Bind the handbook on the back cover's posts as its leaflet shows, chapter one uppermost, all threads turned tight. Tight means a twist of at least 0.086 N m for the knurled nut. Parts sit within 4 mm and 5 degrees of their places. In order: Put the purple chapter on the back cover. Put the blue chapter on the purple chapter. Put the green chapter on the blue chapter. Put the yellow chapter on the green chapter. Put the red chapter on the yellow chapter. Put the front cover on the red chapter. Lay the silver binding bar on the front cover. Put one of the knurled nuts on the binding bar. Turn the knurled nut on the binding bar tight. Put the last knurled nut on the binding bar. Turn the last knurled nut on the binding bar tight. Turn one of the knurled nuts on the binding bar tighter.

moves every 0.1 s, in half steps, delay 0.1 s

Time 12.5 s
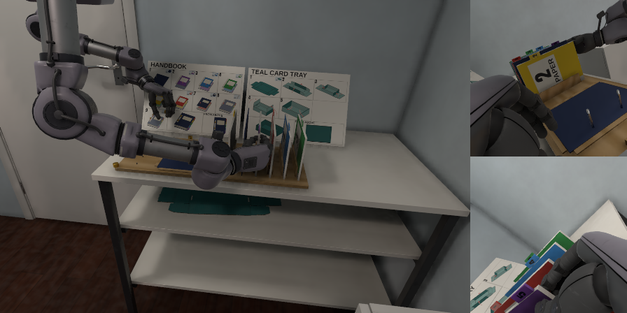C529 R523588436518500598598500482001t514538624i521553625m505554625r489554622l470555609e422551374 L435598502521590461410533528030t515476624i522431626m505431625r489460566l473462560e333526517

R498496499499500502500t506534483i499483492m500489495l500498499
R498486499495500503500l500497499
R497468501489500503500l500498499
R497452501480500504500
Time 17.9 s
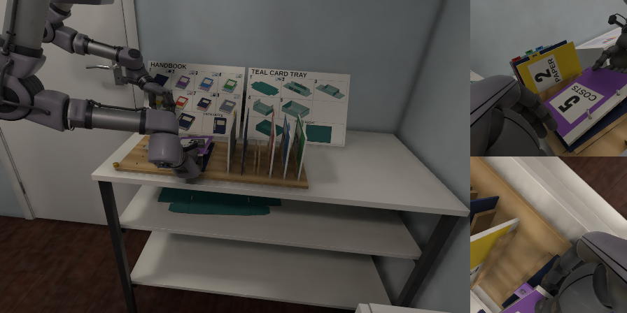C529 R476607441511512599520597486000t515539624i521554625m505553625r489552622l470554609e388546390 L435598502521590461410533528030t515476624i522431626m505431625r489460566l473462560e333526517

Ri499482491r500498500
hold
hold
R502498501497500501500t504528487i499485493m500491495r500498499
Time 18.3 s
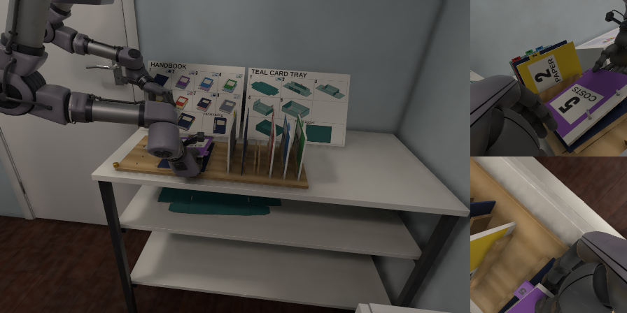C529 R476608441512516598519596482000t516539624i521554625m505553625r489552622l470554609e387546393 L435598502521590461410533528030t515476624i522431626m505431625r489460566l473462560e333526517

R502498501496500501500t501511496i500494498m500496498r500499500
R502498501494500500500t500499500i500501500m500501500r500501500
R500500500l500501500
R500500500496500501500r500501500l500502500
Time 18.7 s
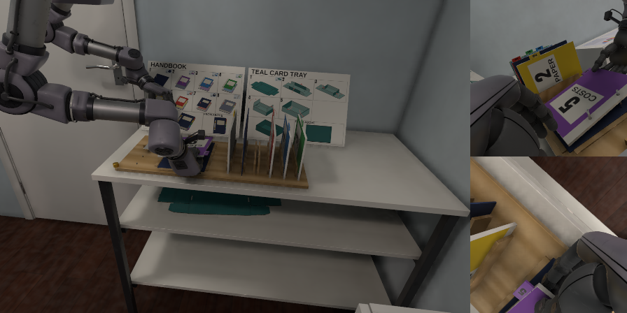C529 R476608441512519597519596479003t515537625i521556626m505554625r489553622l470554609e386546394 L435598502521590461410533528030t515476624i522431626m505431625r489460566l473462560e333526517

R500500500496500501500t500499500i500501500m500501500r500502500
R499498502496500501500t500498500i500502500m500502500r500503500l499503500
R500500500496500501500t500494500i501506500m500507500r499508500l499506500
R500502494i501507500m500507500r499508499l499507500
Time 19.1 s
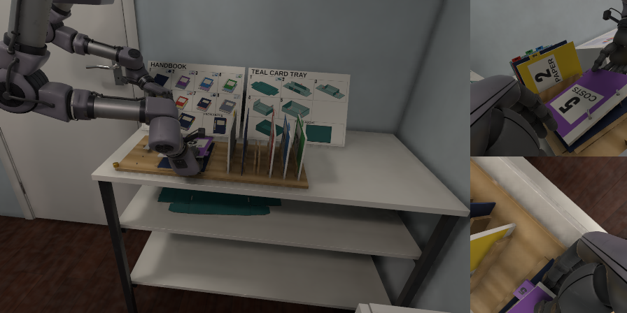C529 R476608441512522597519595476007t515536625i521558626m505556625r489555622l470557609e386546396 L435598502521590461410533528030t515476624i522431626m505431625r489460566l473462560e333526517

R501504485498500499500i501506499
R498506480t500499500m500502500r500503500
R497508478
R497508478i500499500
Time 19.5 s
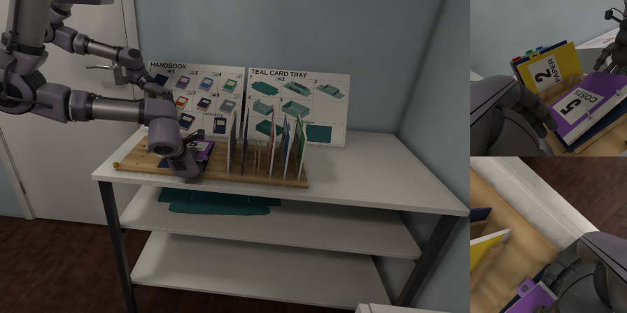C529 R475609438512523596519595475018t515531625i522566625m505563625r488563622l469563609e386545394 L435598502521590461410533528030t515476624i522431626m505431625r489460566l473462560e333526517

R500504475i500498500
R502496463i500497500
R510488451499500496500i500497500
R533480456499500483500
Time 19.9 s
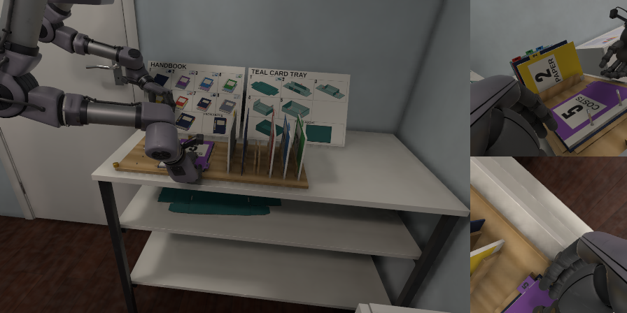C529 R476609432512523596519595475017t515531625i522564625m505563625r488563622l469563609e387545386 L435598502521590461410533528030t515476624i522431626m505431625r489460566l473462560e333526517

R559476473500498466500
R582474489500496454500
R592476494498496447500
R599474494499496445500
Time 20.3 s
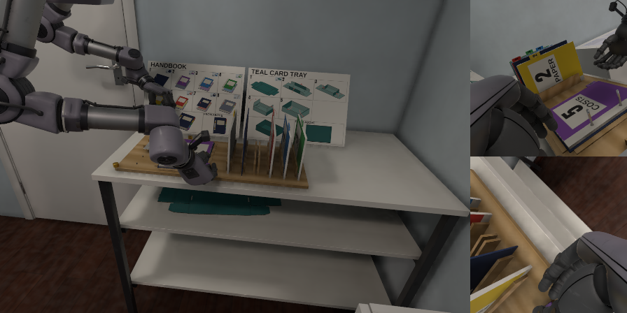C529 R489604427516520597543587475017t515531625i522563625m505563625r488563622l469563609e391545377 L435598502521590461410533528030t515476624i522431626m505431625r489460566l473462560e333526517

R597474494499496445500
R597474494500496443500
R599474494500496443500
R601474495500496443500
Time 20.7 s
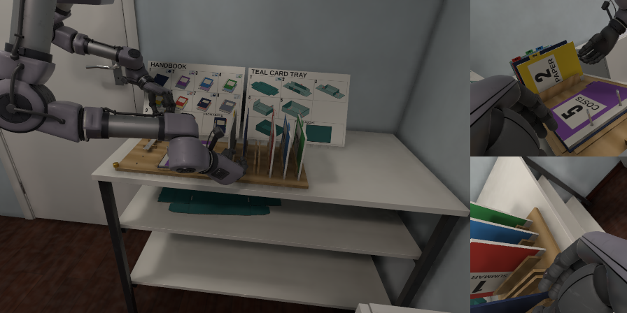C529 R512598426519512597577559478017t515531625i522562625m505563625r488563622l469563609e406548373 L435598502521590461410533528030t515476624i522431626m505431625r489460566l473462560e333526517

R599476494499496445500
R597476494499496445500
R597476494499496445500
R599474494499496445500
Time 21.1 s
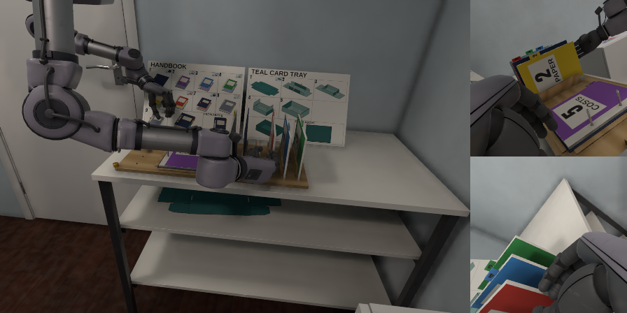C529 R531592425519504598595525481017t515531625i522562625m505563625r488563622l469563609e427549369 L435598502521590461410533528030t515476624i522431626m505431625r489460566l473462560e333526517

R597474494498496447500
R563480495498498466500
R524490497501500485500
hold
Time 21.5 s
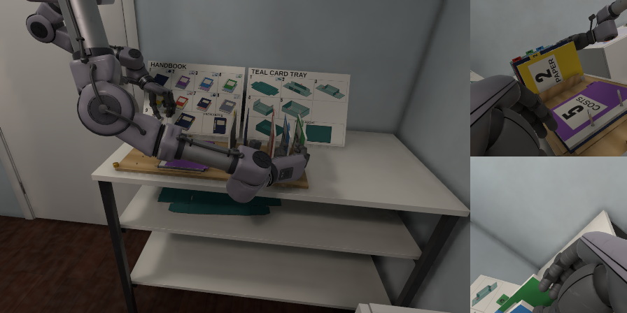C529 R545588424518500598598500482017t515531625i522562625m505563625r488563622l469563609e444547372 L435598502521590462410533528030t515476624i522431626m505431625r489460566l473462560e333526517

hold
R499500523
R497502543
R498502552
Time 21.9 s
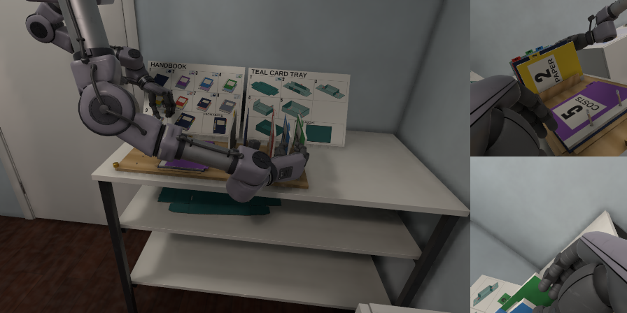C529 R545588426518500598598500482017t515531625i522562625m505563625r488563622l469563609e444548373 L435598501521590461410533528030t515476624i522431626m505431625r489460566l473462560e333526517

R502500547
R504498527
R501500511
hold
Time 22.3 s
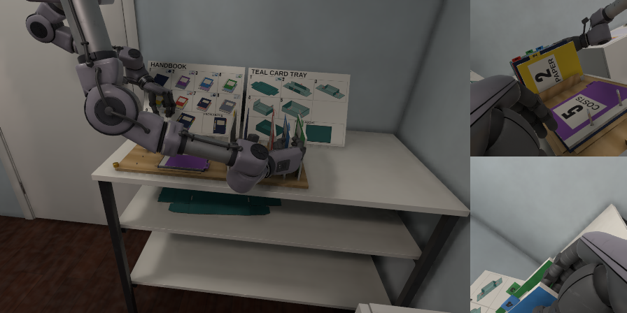C529 R545588434518500598598500482017t515531625i522562625m505563625r488563622l469563609e443550378 L435598502521590461410533528030t515476624i522431626m505431625r489460566l473462560e333526517

hold
Rt500502500i500499500m500498500r500498500
Rt500505500i500496500m500495500r500495500l501497500
Rt500505500m500495500r500494500
Rt500505500i500496500m500495500r501494500l501497500
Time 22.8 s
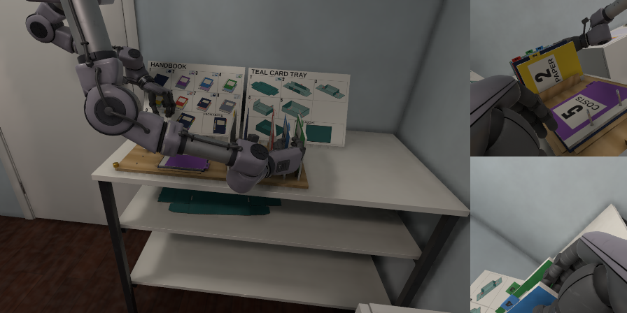C529 R545588434518500598598500482013t515533625i522561625m505561625r488561622l469563609e443550378 L435598502521590461410533528030t515476624i522431626m505431625r489460566l473462560e333526517

Rt500505500i500496500m500495500r501494500l501497500
Rt500505500i500496500m500495500r501494500l501497500
Rt500500499i500496500m500499499r500500499l501497500
Rt500500499i500495500m500500499l501497500
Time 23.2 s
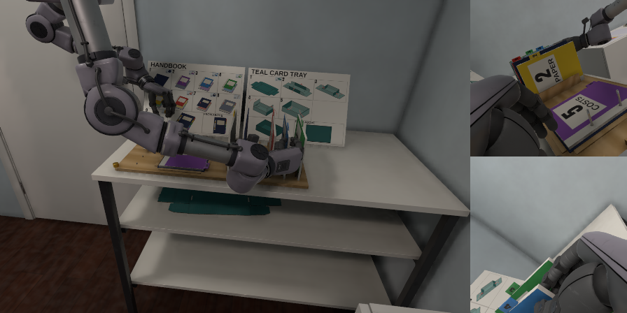C529 R545588434518500598598500482004t515537625i521556625m505555626r489555623l470558609e443550378 L435598502521590461410533528030t515476624i522431626m505431625r489460566l473462560e333526517

Ri500495500l501496500
Rt501517495i500495497m500495498r500498499l500499500
Rt503530488i499489494m500492497r500497499
Rt505538481i499484491m500489495r500496499l500498500
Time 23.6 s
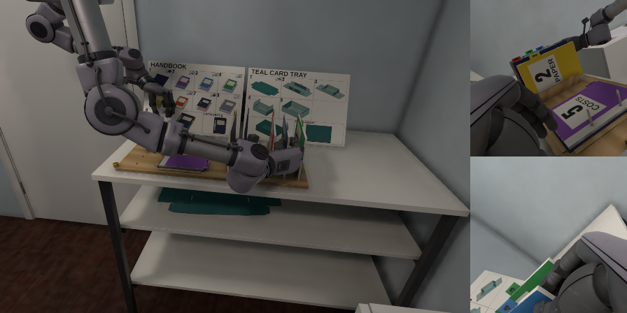C529 R545588434518500598598500482003t515536625i521553626m505555625r488556621l470556609e443550378 L435598502521590461410533528030t515476624i522431626m505431625r489460566l473462560e333526517

R500498500t505535483r500496498l500497499
R500490500495500503500r500495498l500497499
R499478502491500503500i499482491l500496499
R497456501482498503500l500498499
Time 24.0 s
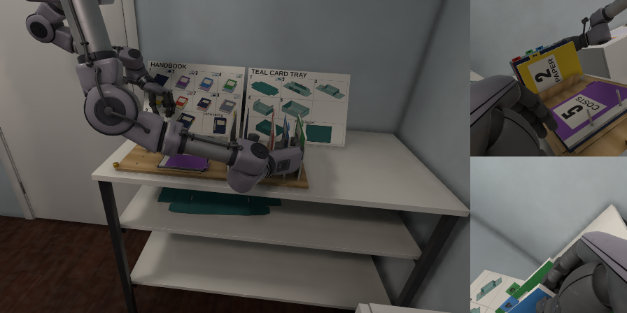C529 R545587434518502598598500482000t514540624i521555625m505555625r488556621l470557609e441550378 L435598502521590461410533528030t515476624i522431626m505431625r489460566l473462560e333526517

R497438501476498503500
R500420500473500504500
R502408501475502505500
R504400501478502503500t506533483l499499500
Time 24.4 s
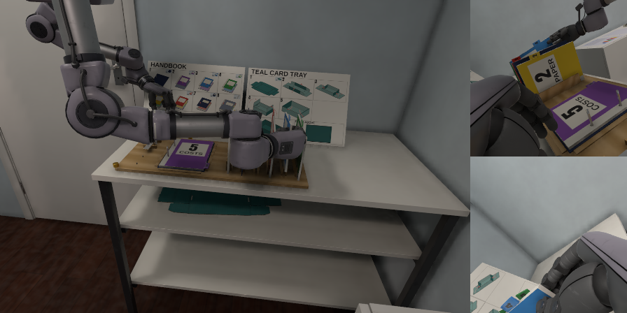C529 R545577434516517597599499484000t514540624i521555625m505555625r488556621l470557609e434551377 L435598502521590461410533528030t515476624i522431626m505431625r489460566l473462560e333526517

R513388500485502508500
R521370499493500515500
R539360496500496525500
R554364495505494535500
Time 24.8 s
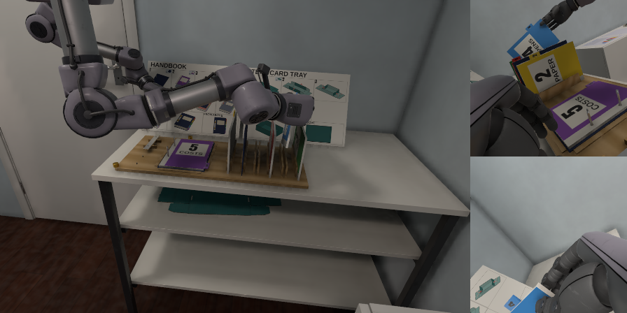C529 R546555434515530594599503483000t515540624i521555625m505554625r489554620l470556609e434551379 L435598502521590461410533528030t515476624i522431626m505431625r489460566l473462560e333526517

R554384495510492547500
R541412497513490557500
R520452498516488562500
R501486498519488563500
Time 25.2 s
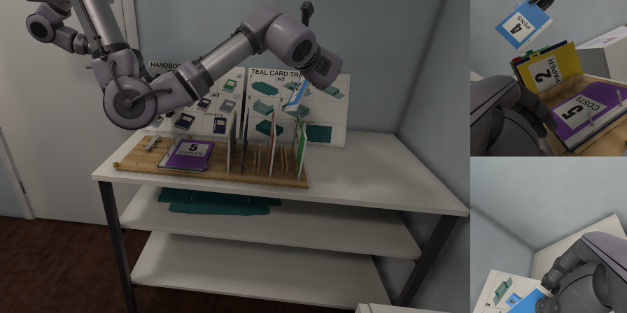C529 R556531433501527596593534489000t515540624i521555625m505554625r489554620l470556609e457544375 L435598502521590461410533528030t515476624i522431626m505431625r489460566l473462560e333526517

R477518501523492564500
R457538503523494564500m500489495r500499500
R429550506525498559500
R405558509524502554500
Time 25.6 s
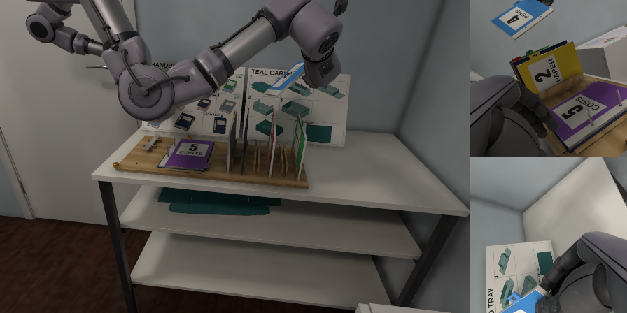C529 R550533433486507599565576504000t515539624i521555625m505554625r489554621l470556609e461540368 L435598502521590461410533528030t515476624i522431626m505431625r489460566l473462560e333526517

R383564510522506547500
R374564512519508540500r500497499
R368564512515508532500
R363564514514510528500
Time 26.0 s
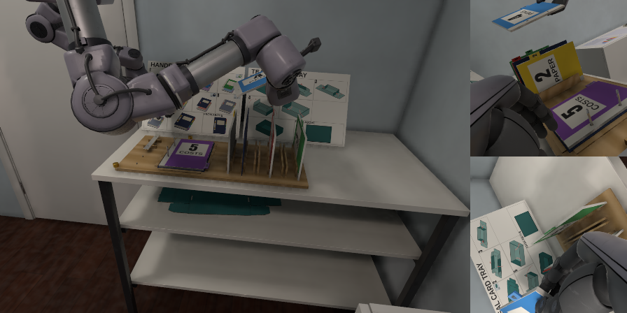C529 R530543435491490599541590513000t515539625i521554625m505554625r489554621l470556609e445542361 L435598502520590461410533528030t515476624i522431626m505431625r489460566l473462560e333526517

R363564512513512523500
R363566514512512523500
R370570512509510518500
R378576513506510513500
